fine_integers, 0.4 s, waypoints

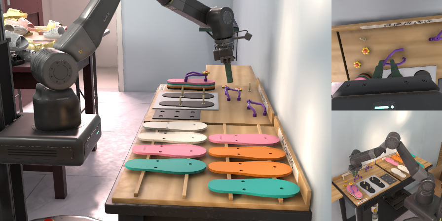R 613 316 78, 18 -1 -98, -1 -100 1, 20. Base. Camera 531 -1320 459, -9 95 -30, 100 9 -1
61279,31618,7777,31221,-74,2776,2034,0,0,0

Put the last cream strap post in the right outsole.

69644,39143,6998,31256,-63,2190,2034,3,-7,3
